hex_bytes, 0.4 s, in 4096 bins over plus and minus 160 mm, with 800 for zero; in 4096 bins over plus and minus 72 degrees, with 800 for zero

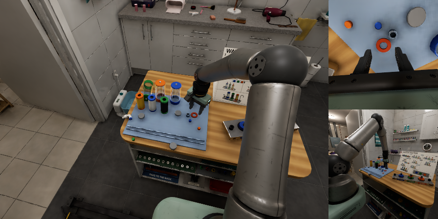R 166 654 547, 0 100 0, -73 0 68, 48. Base. Camera 713, 0 77 64, 100 0 0

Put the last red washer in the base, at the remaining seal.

7F38068E180080080081A800800800
